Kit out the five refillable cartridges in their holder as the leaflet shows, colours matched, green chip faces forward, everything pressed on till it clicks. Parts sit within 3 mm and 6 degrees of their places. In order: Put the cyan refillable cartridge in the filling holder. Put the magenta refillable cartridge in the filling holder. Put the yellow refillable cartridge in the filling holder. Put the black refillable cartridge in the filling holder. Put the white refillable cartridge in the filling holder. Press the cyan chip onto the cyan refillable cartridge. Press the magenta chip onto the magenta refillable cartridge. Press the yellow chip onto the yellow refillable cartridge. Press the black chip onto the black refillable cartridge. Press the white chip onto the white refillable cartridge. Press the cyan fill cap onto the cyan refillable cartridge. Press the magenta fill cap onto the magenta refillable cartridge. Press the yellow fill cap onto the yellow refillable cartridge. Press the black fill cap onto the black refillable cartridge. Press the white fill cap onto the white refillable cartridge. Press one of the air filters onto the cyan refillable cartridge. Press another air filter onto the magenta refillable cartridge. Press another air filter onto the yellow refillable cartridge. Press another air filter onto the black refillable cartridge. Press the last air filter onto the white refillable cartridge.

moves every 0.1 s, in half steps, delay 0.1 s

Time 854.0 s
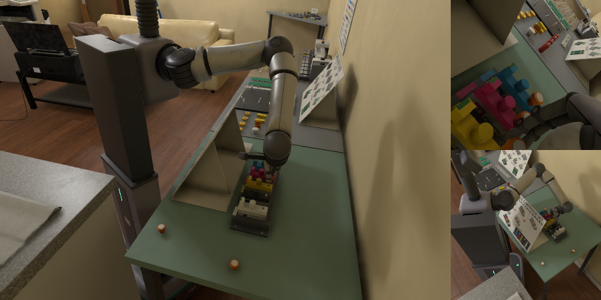C534 R538633416499600500528501596014t513524605i521549606m505551605r491536547e539549454

R500502500
R502506499497500499500
R502510499
R501510502
R501512502
R499510503
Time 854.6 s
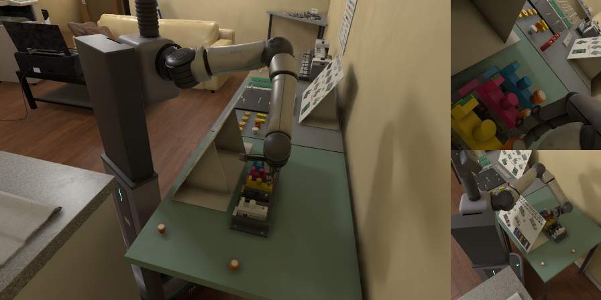C534 R538634416499600499528502596014t513524605i521549606m505551605r491536547e539549454

R498508501
hold
hold
hold
hold
R500506500t503527489i497486494m500489494
